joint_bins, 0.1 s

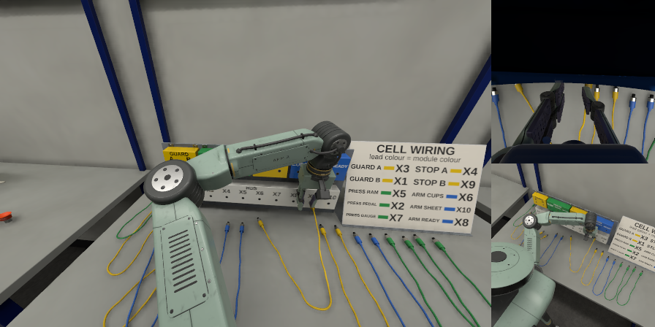R joints -39 111 73 106 -103 -96 -74, 696 -142 112, 22 0 -98, 5 -100 1, 30. Torso joints 572. Base. Camera 247 10 481, 88 11 -46, 12 -99 0

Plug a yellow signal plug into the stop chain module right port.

116 125 127 136 129 128 121 64 128 128 128 128
